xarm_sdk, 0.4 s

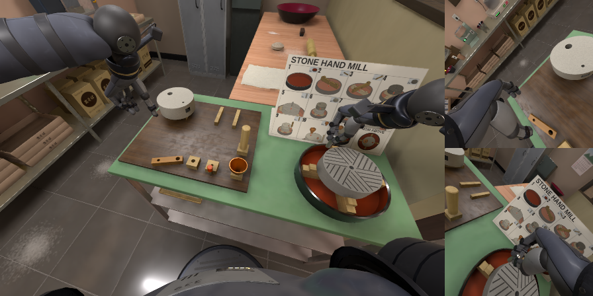R 398 -368 181, 0 0 -100, 99 -12 0, 0, tips 15 38 124, 24 51 125, 6 56 125, -10 43 56, -22 42 51. L 540 180 216, -12 -18 -98, -53 -82 21, 75, tips 15 -2 124, 23 -92 126, 6 -92 125, -10 -40 66, -22 -39 59. Base. Head -7 52. Camera 125 -9 528, 62 -7 -78, -12 -99 0
right.set_servo_cartesian([398.0, -368.5, 181.3, -179.9, -0.3, 83.3])
right.set_gripper_position(3)
right.move_thumb(15.1, 38.0, 123.7)
right.move_index(24.5, 50.6, 125.1)
right.move_middle(5.9, 56.1, 125.3)
right.move_ring(-10.4, 43.3, 55.6)
right.move_little(-21.9, 41.6, 50.8)
left.set_servo_cartesian([540.1, 179.9, 216.3, 167.8, 0.2, -32.9])
left.set_gripper_position(665)
left.move_thumb(15.1, -1.7, 124.4)
left.move_index(23.2, -91.8, 125.6)
left.move_middle(6.4, -91.8, 125.3)
left.move_ring(-10.0, -40.0, 66.0)
left.move_little(-21.6, -38.9, 59.4)
base.move(0.0, 0.0, 0.0)
head.move(-6.9, 51.7)

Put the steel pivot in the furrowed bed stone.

right.set_servo_cartesian([345.8, -432.7, 158.5, -179.8, -0.1, 83.3])
right.set_gripper_position(0)
right.move_thumb(16.7, 52.6, 117.8)
right.move_index(21.8, 44.3, 122.6)
right.move_middle(5.4, 46.9, 121.1)
right.move_ring(-10.6, 43.7, 55.4)
right.move_little(-21.5, 41.6, 50.8)
left.set_servo_cartesian([540.1, 180.1, 216.3, 167.8, 0.1, -32.9])
left.set_gripper_position(663)
left.move_thumb(15.0, -1.9, 124.4)
left.move_index(23.2, -91.6, 125.6)
left.move_ring(-10.1, -40.0, 66.0)
left.move_little(-21.3, -38.8, 59.4)
